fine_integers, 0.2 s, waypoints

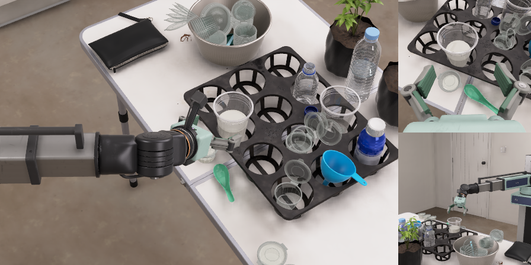R 782 -239 126, 80 30 -52, 39 -92 7, 96. Camera 303 -958 1173, 33 54 -77, 85 -53 -1
78248,-23943,12625,-25639,-5774,-14637,9600

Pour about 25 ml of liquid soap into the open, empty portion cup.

78950,-23393,12181,-25391,-4552,-14640,9598
